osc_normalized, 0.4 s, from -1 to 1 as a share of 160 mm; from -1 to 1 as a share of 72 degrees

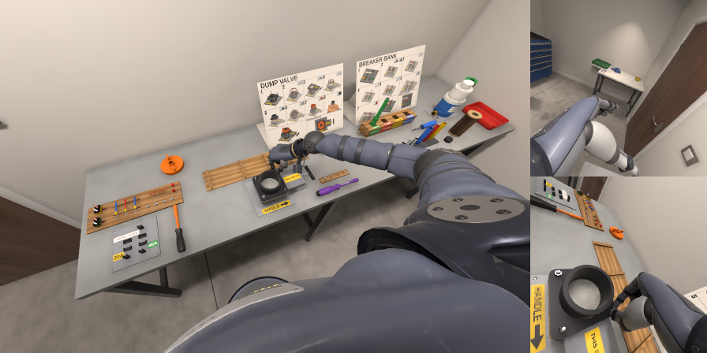R 523 -242 955, 3 4 -100, 71 70 5, 0, tips 16 36 124, 16 56 126, 7 45 63, -10 43 56, -22 41 51. L 398 404 1463, 74 40 -54, 48 -88 0, 96, tips 15 12 123, 21 -106 124, 4 -106 125, -13 -107 122, -28 -104 102. Base. Head -22 57. Camera 115 -26 1616, 50 -21 -84, -38 -92 0

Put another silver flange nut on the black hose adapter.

[0.005, 0.000, -0.019, 0.000, 0.000, 0.000, 1.00, 0.000, 0.000, 0.000, 0.000, 0.000, 0.000, 0.000, 0.000, 0.000, 0.000, 0.000, 0.000, 0.000, 0.000, 0.000, 0.000, 0.000, 0.000, 0.000, 0.000, 0.000, -1.00, 0.000, 0.000, 0.000, 0.000, 0.000, 0.000, 0.000, 0.000, 0.000, 0.000, 0.000, 0.000, 0.000, 0.000, 0.000, 0.000, 0.000, 0.000, 0.000, 0.000]
